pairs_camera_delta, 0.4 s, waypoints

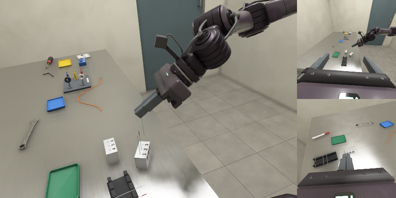R -19 29 471, -72 64 25, -13 -48 87, 0. L 88 54 40, -43 -18 89, 90 -20 40, 110. Camera 397, -9 -87 -49

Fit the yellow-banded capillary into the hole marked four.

R: position x=+4 y=+0 z=-1 rotation rx=-1.6 ry=-9.6 rz=-5.5 grip=+2 | L: position x=+0 y=+0 z=+0 rotation rx=+0.0 ry=+0.0 rz=+0.0
